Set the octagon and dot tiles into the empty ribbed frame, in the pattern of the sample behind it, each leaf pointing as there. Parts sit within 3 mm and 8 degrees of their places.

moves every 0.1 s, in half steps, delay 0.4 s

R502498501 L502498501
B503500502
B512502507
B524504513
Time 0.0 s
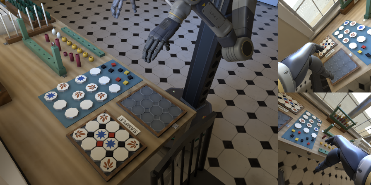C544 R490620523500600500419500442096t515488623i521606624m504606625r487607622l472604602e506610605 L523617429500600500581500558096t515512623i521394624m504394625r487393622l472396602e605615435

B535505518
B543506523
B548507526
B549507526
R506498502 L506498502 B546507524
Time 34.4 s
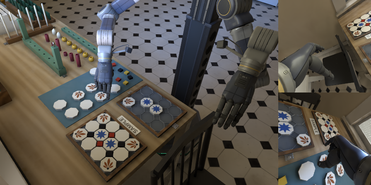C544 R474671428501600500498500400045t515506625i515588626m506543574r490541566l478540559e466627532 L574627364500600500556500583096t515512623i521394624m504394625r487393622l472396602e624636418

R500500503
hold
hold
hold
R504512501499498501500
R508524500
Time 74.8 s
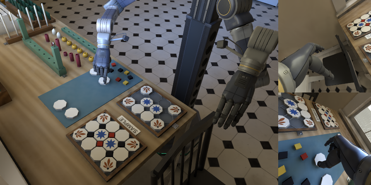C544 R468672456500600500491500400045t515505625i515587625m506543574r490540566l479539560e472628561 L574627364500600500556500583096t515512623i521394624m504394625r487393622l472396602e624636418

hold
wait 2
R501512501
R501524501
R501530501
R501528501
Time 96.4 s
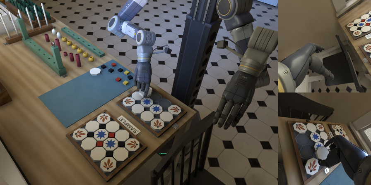C544 R518671431500600500494500400034t515513625i515579626m507545563r490542556l478541551e480639523 L574627364500600500556500583096t515512623i521394624m504394625r487393622l472396602e624636418

hold
hold
R500500503
hold
hold
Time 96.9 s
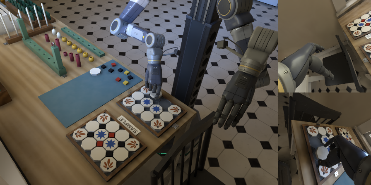C544 R528675432500600500499500400034t515513625i515579626m507545563r490542556l478541551e483641521 L574627364500600500556500583096t515512623i521394624m504394625r487393622l472396602e624636418

R500498503
hold
Rt502512499r500501499
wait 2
R500506503
R503512503500500503500
R503516503
R500516503
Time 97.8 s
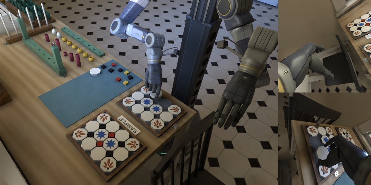C544 R528675432501600500499500400034t516512625i515578626m507545563r490542556l478541551e483641521 L574627364500600500556500583096t515512623i521394624m504394625r487393622l472396602e624636418

R500512503
R500508503t500509499i500491499
Rt500503500i500497500
Rt500499500i500501500
Rt500498500i500502500
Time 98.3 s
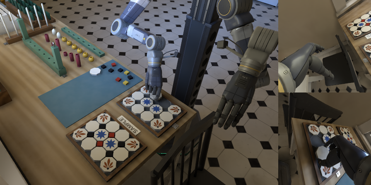C544 R528678432499600500499500400034t516512625i515578626m507545563r490543556l478541551e484642522 L574627364500600500556500583096t515512623i521394624m504394625r487393622l472396602e624636418

R500500503t500497500i500503500
Rt500496500i500504500
Rt500495500i500507500m500499505r500500503l500500503
Rt499495500m500499506r500499503l500499503
Rt499498500m500500506r500498507l501498506
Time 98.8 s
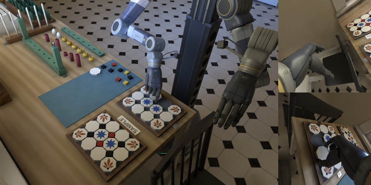C544 R528679432499600500499500400037t516511625i515580626m507545563r490543556l478541551e485643523 L574627364500600500556500583096t515512623i521394624m504394625r487393622l472396602e624636418

Rm500500506r500499504
R499496501m500500505l500500503
R499482501500502500500m500499504r500500502l500500502
R494466506500506500500l500500502
R468460522499518499500r500500502e493500516
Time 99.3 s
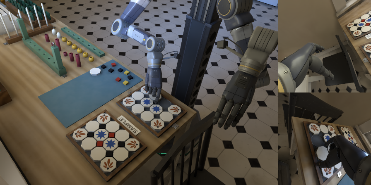C544 R528679432499600500499500400045t515505625i515587626m507544568r490542559l478541554e485643523 L574627364500600500556500583096t515512623i521394624m504394625r487393622l472396602e624636418

R440464539500532500500r500500502e497506541
R420478551500542500500e507512559
R412490557500548500500r500499501e517516566
R409498557501554501500e523516563
R409500557501558501500e524512553
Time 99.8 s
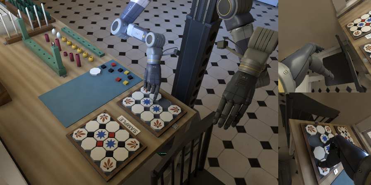C544 R525674434500600500492500400045t515505625i515588626m507543574r490541564l479539559e484642523 L574627364500600500556500583096t515512623i521394624m504394625r487393622l472396602e624636418

R409500557501560501500
R409500557500560500500
R408500556500562500500
R409500557501562501500
R411500556501560501500e514506508
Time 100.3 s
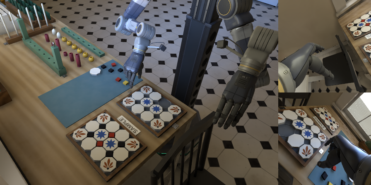C544 R504671447500600500453500412045t515505625i515588626m507543574r490540566l479539559e488646540 L574627364500600500556500583096t515512623i521394624m504394625r487393622l472396602e624636418

R411500556501558501500e507502504
R409502557501556501500e506502503
R411502556500552500500e501500501
R419504550500542500500e496498502
R434508542500532500500e493496504
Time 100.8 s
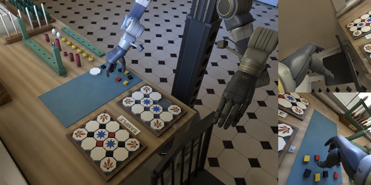C544 R476670463500600500410500457045t515505625i515588626m507543574r490540566l479539559e495649548 L574627364500600500556500583096t515512623i521394624m504394625r487393622l472396602e624636418

R454510531501520501500
R471508519501512501500
R486506509
R497502503
hold
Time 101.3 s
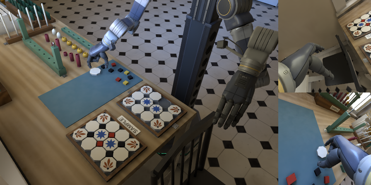C544 R454672477500600500400500500045t515505625i515588626m507543574r490540566l479539559e495649549 L574627364500600500556500583096t515512623i521394624m504394625r487393622l472396602e624636418

hold
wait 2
R501512501
R504524501
R504530501497500500500
R501528501
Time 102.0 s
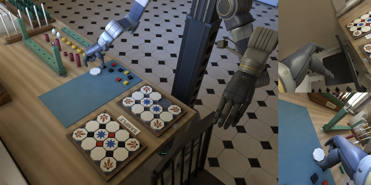C544 R450673479500600501400500506045t515505625i515588626m507543574r490540566l479539559e495648549 L574627364500600500556500583096t515512623i521394624m504394625r487393622l472396602e624636418

R500520503
R500514503
hold
hold
hold
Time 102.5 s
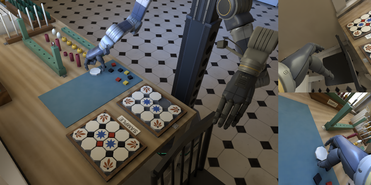C544 R450678479500600500400500505045t515505625i515588626m507543574r490540566l479539559e500650550 L574627364500600500556500583096t515512623i521394624m504394625r487393622l472396602e624636418

Rt500507500i500493500
Rt500510500i500490500
Rt500510500i500490500
Rt500501500i500499500
Rt501504499i501495499m500500498r500500499l500500499
Rt501509499i501490499m500500497r500500497l501500497
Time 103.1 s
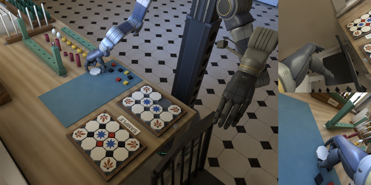C544 R450681479500600500400500505043t515507625i515587626m507543574r490540566l479539559e501650550 L574627364500600500556500583096t515512623i521394624m504394625r487393622l472396602e624636418

R501490501t501510499m500500497
R501472501t500513499i501488499m500500497r500500497
R517458491m500500497r500500497l500500498
R546454472500498500500m500500497l500500498e465492472
R570462456m500500497r500500497l500501498e467492460
R584478447e478496448
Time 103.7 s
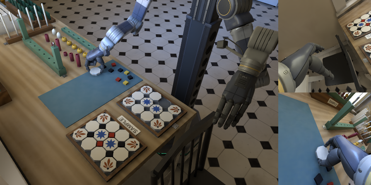C544 R450679479500600500400500506033t515513624i515579625m507543571r490540563l479539557e501650550 L574627364500600500556500583096t515512623i521394624m504394625r487393622l472396602e624636418

R589492444i501488498m500500497r500501497l500501498e485498441
R591498446501498499500e487496435
R584500450e490494435
R571500455t501513499m500501498r499501499l500501498e500496442
R561498459499498499500e541512451
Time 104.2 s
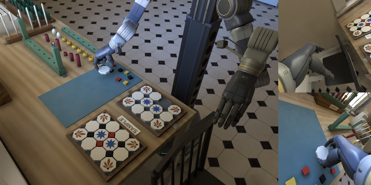C544 R464671470500600500400500505033t515513624i515579626m507543567r490540559l479540554e494649542 L574627364500600500556500583096t515512623i521394624m504394625r487393622l472396602e624636418

R559498465e577524457
R559500468m500501499r500501499e581522464
R556500468e571512466
R556500468499498501500e566506466
R560500463e563500463
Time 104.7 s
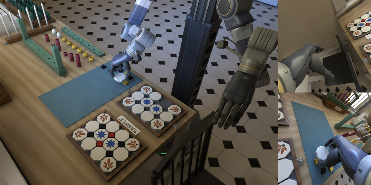C544 R486670455500600500400500504033t515513625i516579625m507544563r490541557l478542551e496649525 L574627364500600500556500583096t515512623i521394624m504394625r487393622l472396602e624636418

R566500460e560494461
R573498456e559490456
R584498450499498499500e558484451
R591498446e555476445
R592500444500498500500e548470444
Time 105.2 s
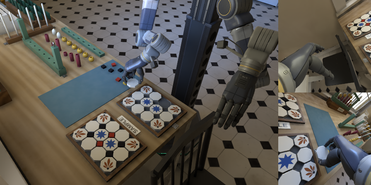C544 R502671445500600500400500503034t515513625i516579625m507545563r490542556l478542551e516652515 L574627364500600500556500583096t515512623i521394624m504394625r487393622l472396602e624636418

R587504447
R577508452499498499500
R560512463
R539514479
R521512490
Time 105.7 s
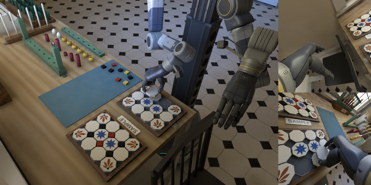C544 R523671431499600500400499502034t515513625i516579625m507545563r490542556l478542551e531647502 L574627364500600500556500583096t515512623i521394624m504394625r487393622l472396602e624636418

hold
hold
hold
Rt502513499i500488499r500501500
hold
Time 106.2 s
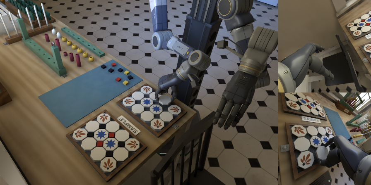C544 R538675422500600500400500501034t515513625i516579625m507545563r490542556l478542551e538641493 L574627364500600500556500583096t515512623i521394624m504394625r487393622l472396602e624636418

hold
hold
R501506501
R503512503500498500500
R503516503
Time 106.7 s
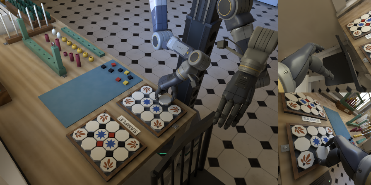C544 R538675422500600500400500501034t516514625i514580625m507545563r490543556l478542551e538641493 L574627364500600500556500583096t515512623i521394624m504394625r487393622l472396602e624636418

R500516503t500512498
R500514503
R500510503t499509499i501490499
Rt500503500i500497500
Rt500499500i500501500
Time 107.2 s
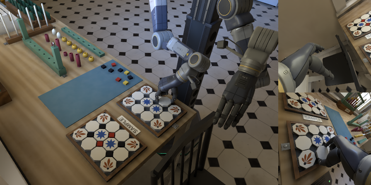C544 R538678422500600500400500500034t516514625i514580625m507545563r490543556l478542551e538641494 L574627364500600500556500583096t515512623i521394624m504394625r487393622l472396602e624636418

Rt501498500i500502500
Rt500497500i500503500
Rt500496500i500504500
Rt499493500i500506500m500499505r500499502l500498504
Rt499492500m500498507r500498506l500499503
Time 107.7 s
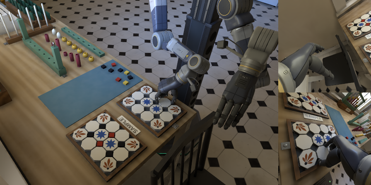C544 R538679422500600500400500500035t516512625i514580625m507545563r490543556l478542551e538641494 L574627364500600500556500583096t515512623i521394624m504394625r487393622l472396602e624636418

Rt498492500m500498507r500499504l501498506
Rt498492499i501501500m500500506l501499504
R500498503t499497499m500500505r500500502l500500503
R500484503t500501500l500500502
R497468506t500503500r500500502
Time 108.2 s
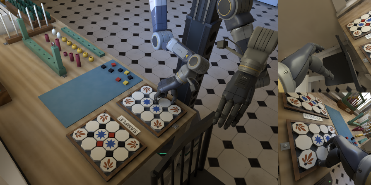C544 R538679422500600500400500500043t516507625i514587625m507543568r490541560l478540554e538641494 L574627364500600500556500583096t515512623i521394624m504394625r487393622l472396602e624636418

R487456510r500500502
R479452516t500502500r500500502l501500501
R482462516r500500502e504502504
R489476512e516502507
R495488509r500499501e514500503
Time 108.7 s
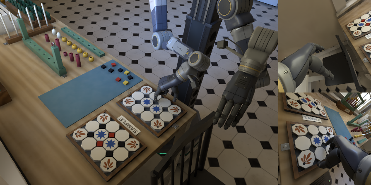C544 R538675422500600500400500500046t515505624i515588625m507543574r490541563l478539558e538641494 L574627364500600500556500583096t515512623i521394624m504394625r487393622l472396602e624636418

Rr500499501
hold
hold
hold
Rt500499500i500501500
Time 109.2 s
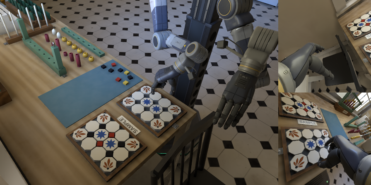C544 R534668425500600500400500500045t515506624i515588625m507543574r490541565l479539559e538642496 L574627364500600500556500583096t515512623i521394624m504394625r487393622l472396602e624636418

Rt500496501i500505501
Rt500489501i500512500
Rt500485499i500514498
Rt500487498i500511498
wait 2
Ri500501500
hold
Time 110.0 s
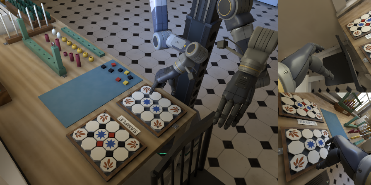C544 R534668425500600500400500500064t515493624i515601625m507543574r490540566l479539559e539642496 L574627364500600500556500583096t515512623i521394624m504394625r487393622l472396602e624636418

R499504504t500512502i500486502
R496512504500496500500t500516501i500488502
R486518512500492500500t500514499i500489501
R472520523500488500500t500510493i500489490
R460518533500482500500t501510487i500489488
R450512541500476500500t501510484i501489483
R447506541500474500500t501510489i501490490
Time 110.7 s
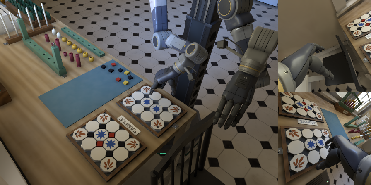C544 R534669425500600500400500500061t515494624i515597626m507543574r490540566l479539559e538643496 L574627364500600500556500583096t515512623i521394624m504394625r487393622l472396602e624636418

R448502539499474501500t501511494i502490495
R453502538499474501500t500502499i500501501
R455500535500474500500t500502499i500497499
R455500535500476500500t500502499i500498499
R455500535500476500500
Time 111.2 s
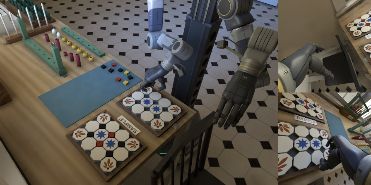C544 R524673433500600500401500483032t516514610i516578610m507543574r490540566l479539559e530650510 L574627364500600500556500583096t515512623i521394624m504394625r487393622l472396602e624636418

R455500535500474500500t500499500
R455498535499474501500t500502500i501496499m500500499r500500499l500500499
R455498535499474501500t500501500i500499500m500501500r499500500l500500501
R455498535500474500500t500504499i500497499m500500499r500500499l500500499
R454500536500474500500t500501500i499502500m500500501r500500501l500500501
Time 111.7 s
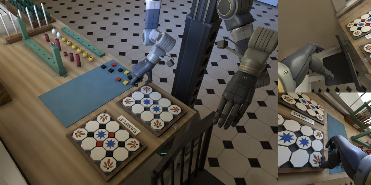C544 R510674443500600500410500457020t517522606i517571608m507543574r490540566l479539559e525655526 L574627364500600500556500583096t515512623i521394624m504394625r487393622l472396602e624636418

R451500539500476500500
R451502539500476500500
R450506538499476501500t500499500
R454512536499478501500
R462516530500484500500
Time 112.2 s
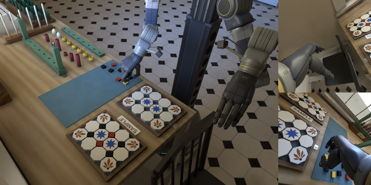C544 R499673451500600500422500438017t517524606i517569607m507543573r490540565l479539559e525655540 L574627364500600500556500583096t515512623i521394624m504394625r487393622l472396602e624636418

R472516523500490500500
R483512514500494500500
R492508509500496500500
hold
hold
